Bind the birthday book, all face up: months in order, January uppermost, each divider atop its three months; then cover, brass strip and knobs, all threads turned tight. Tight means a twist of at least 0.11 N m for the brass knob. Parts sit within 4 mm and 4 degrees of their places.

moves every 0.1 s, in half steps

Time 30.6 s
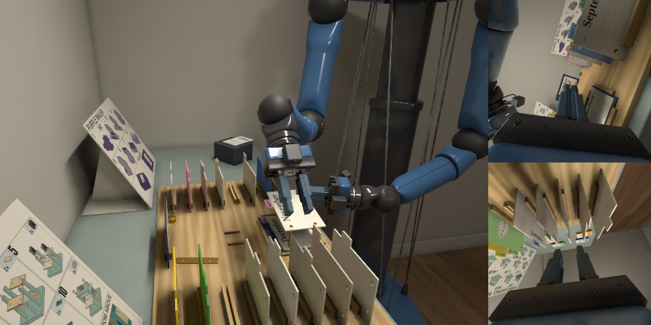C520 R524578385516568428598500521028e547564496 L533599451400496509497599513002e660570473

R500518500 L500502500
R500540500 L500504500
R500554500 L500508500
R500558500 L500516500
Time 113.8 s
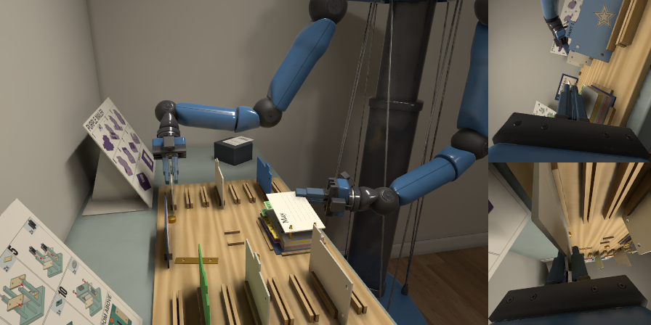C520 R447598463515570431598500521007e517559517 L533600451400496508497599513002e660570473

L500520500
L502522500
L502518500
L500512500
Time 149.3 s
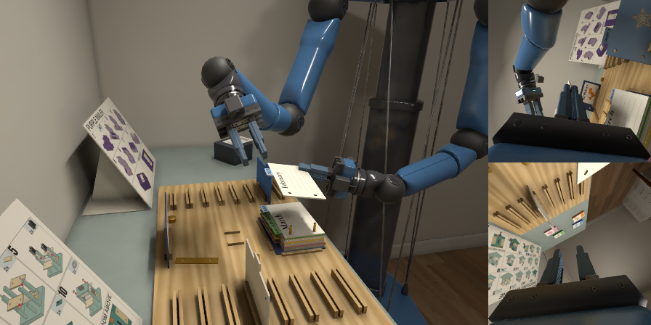C520 R503557394533560427594470518028e530558491 L533581448402485513486599507002e660570473

R493580447499496535500 L502556521511492476500
R493580447499498535500 L502556517510494482500
R492572451500498531500 L502552511506496489500
R493562458500498527500 L501544504
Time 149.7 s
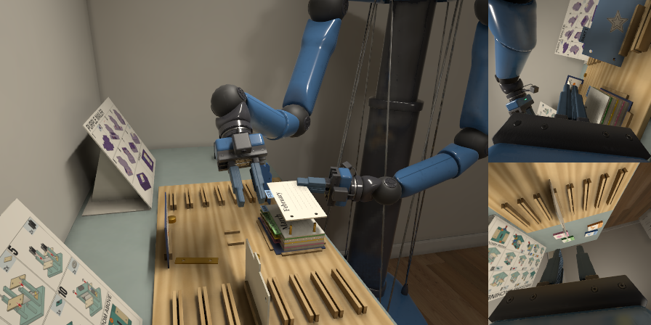C520 R501573383520566428598494521028e534558488 L533593451400496508497599513002e663569474

R496542471500500520500 L500530502
R499518487
hold
hold
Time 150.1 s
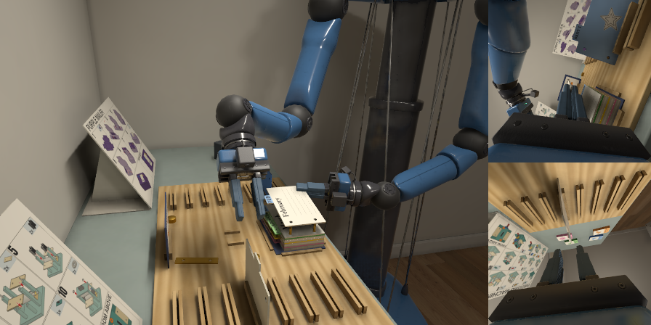C520 R501578380515567428598500521028e535558487 L533596451400496508497599513002e661569473

R500498500500500500500 L500500500
R500510500 L500502498
R500528500 L500504498
R500546500 L500506500
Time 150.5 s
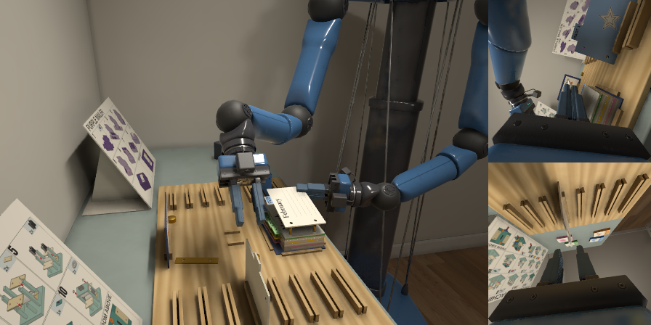C520 R501582380515568428598500521028e536559487 L533597451400496508497599513002e661569473

R498556500 L500508500
R500558500 L500508500
R500550500 L500508500
R500542500 L500506500
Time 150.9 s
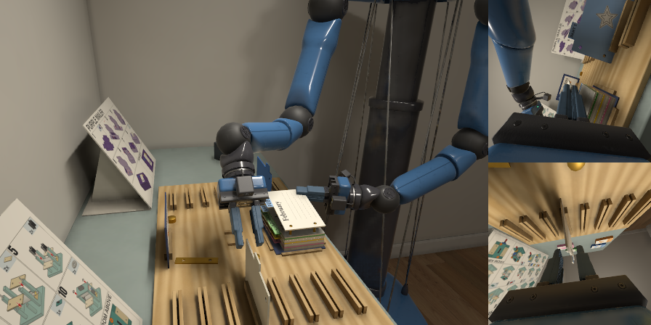C520 R501594380515567428598500521028e537559489 L533599451400496508497599513002e660570473

R500532502
R500520502
hold
hold
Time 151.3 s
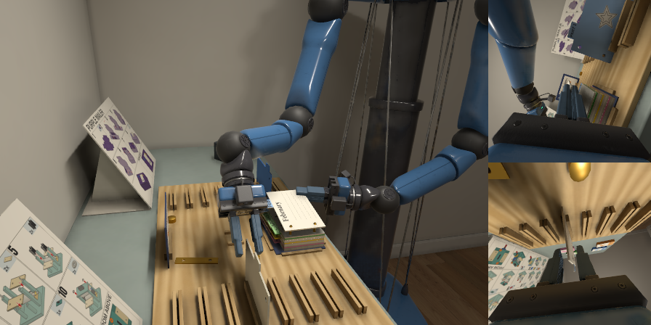C520 R501597380515567428598500521028e537560489 L533599451400496508497599513002e660570473

hold
R500500500500500500472 L500502500
L500504502
L500508502
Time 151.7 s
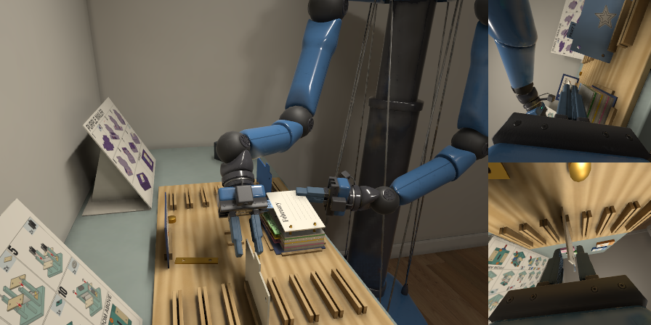C520 R501598380515567428598500521028e537559489 L533599451400496508497599513002e660570473

L502510500
L502510500
L500510500
L500508500
